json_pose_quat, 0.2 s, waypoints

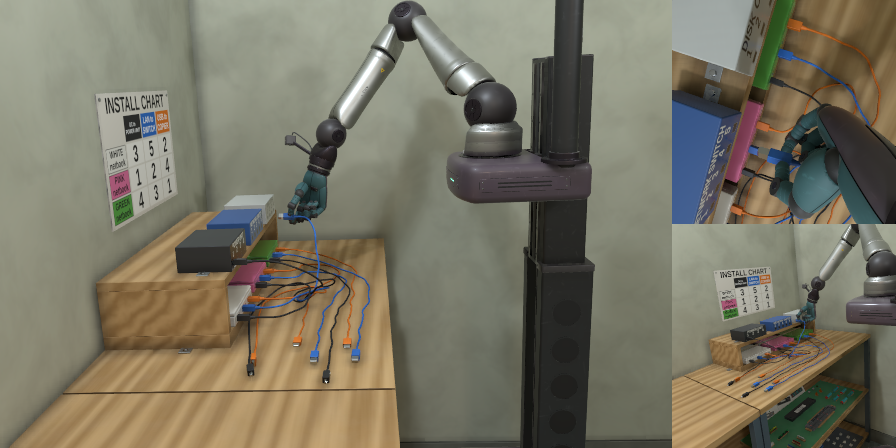R 537 -60 169, 46 68 -58, 1 -65 -76, 2, tips 18 34 106, 19 57 108, 7 45 63, -11 42 56, -22 42 51. Base. Camera 341 1432 496, 5 -97 -22, -100 -4 -5
{"arm": {"position": [0.537, -0.060, 0.169], "rotation": [0.407, -0.882, 0.096, -0.215], "gripper": 0.002, "thumb": [0.018, 0.034, 0.106], "index": [0.019, 0.057, 0.108], "middle": [0.007, 0.045, 0.063], "ring": [-0.011, 0.042, 0.056], "little": [-0.022, 0.042, 0.051]}, "base": [0.000, 0.000, 0.000]}

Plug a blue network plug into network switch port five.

{"arm": {"position": [0.541, -0.062, 0.165], "rotation": [0.498, -0.835, 0.118, -0.204], "gripper": 0.000, "thumb": [0.020, 0.051, 0.097], "index": [0.022, 0.041, 0.098], "middle": [0.007, 0.045, 0.062], "ring": [-0.011, 0.043, 0.056], "little": [-0.021, 0.041, 0.051]}, "base": [0.000, 0.000, -0.001]}
